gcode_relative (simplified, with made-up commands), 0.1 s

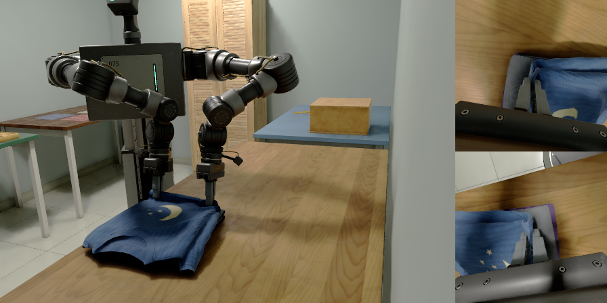R 352 66 71, 19 -11 -98, -86 46 -22, 8. L 446 233 69, 19 -10 -98, 85 -47 22, 5. Base. Camera 1561 165 527, -96 11 -26, 12 99 -4

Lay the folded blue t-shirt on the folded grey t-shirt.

T1 G91 G1 X-2.1 Y1.9 Z-1.7 A0.0 B0.0 C0.0 S7.7
T2 G91 G1 X-1.9 Y1.3 Z-1.8 A0.4 B0.5 C0.0 S4.2
